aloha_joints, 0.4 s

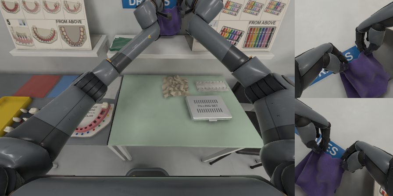R joints 66 47 -43 76 17 -28 55, 839 -163 1271, 76 19 -62, 61 12 79, 0, tips 19 42 122, 25 59 124, 6 56 124, -14 43 56. L joints 73 12 -37 56 -11 -32 66, 836 -71 1267, 76 -29 -58, -58 7 -81, 0, tips 17 -39 124, 24 -55 126, 6 -53 125, -14 -42 56. Torso joints 672. Base. Head 0 52. Camera 127 0 1420, 61 0 -79, 0 -100 0
[1.272, 0.203, -0.648, 0.975, -0.188, -0.555, 1.147, 0.00, 0.017, -0.039, 0.124, 0.024, -0.055, 0.126, 0.006, -0.053, 0.125, -0.014, -0.042, 0.056, 1.144, 0.812, -0.758, 1.326, 0.298, -0.489, 0.963, 0.00, 0.019, 0.042, 0.122, 0.025, 0.059, 0.124, 0.006, 0.056, 0.124, -0.014, 0.043, 0.056, 0.672, 0.000, 0.000, 0.000, 0.001, 0.909]

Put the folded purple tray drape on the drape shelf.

[1.137, 0.248, -0.692, 1.201, -0.200, -0.680, 1.158, 0.00, 0.019, -0.059, 0.116, 0.023, -0.042, 0.121, 0.006, -0.044, 0.120, -0.013, -0.042, 0.056, 0.994, 0.878, -0.712, 1.525, 0.252, -0.562, 1.021, 0.00, 0.019, 0.054, 0.117, 0.024, 0.050, 0.121, 0.006, 0.050, 0.121, -0.013, 0.043, 0.056, 0.673, 0.000, 0.000, 0.000, 0.001, 0.909]
